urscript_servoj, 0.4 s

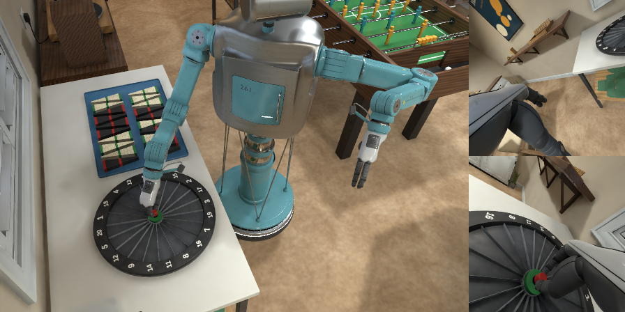R joints 34 13 -16 86 10 -73 15, 593 -224 59, 0 0 -100, 100 0 0, 7, tips 15 31 125, 15 61 126, 7 45 62. L joints -52 70 72 140 72 -73 33, 353 399 271, 0 0 -100, -100 0 0, 96, tips 15 12 123, 21 -106 124, 4 -106 125. Torso joints 304. Base. Camera 1184 243 1149, -64 -20 -74, -32 95 3
servoj([0.5939, 0.2249, -0.2706, 1.5048, 0.1709, -1.2731, 0.2623]) # right
rq_move(238) # right
set_thumb([0.015, 0.031, 0.125]) # right
set_index([0.015, 0.061, 0.126]) # right
set_middle([0.007, 0.045, 0.062]) # right
servoj([-0.9136, 1.2270, 1.2544, 2.4445, 1.2604, -1.2704, 0.5708]) # left
rq_move(0) # left
set_thumb([0.015, 0.012, 0.123]) # left
set_index([0.021, -0.106, 0.124]) # left
set_middle([0.004, -0.106, 0.125]) # left
set_torso([0.304])
set_base([0.000, 0.000, 0.0000])

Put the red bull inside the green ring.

servoj([0.5905, 0.2233, -0.2713, 1.4879, 0.1694, -1.2532, 0.2603]) # right
rq_move(255) # right
set_thumb([0.016, 0.041, 0.122]) # right
set_index([0.017, 0.051, 0.123]) # right
set_base([0.000, 0.000, 0.0001])
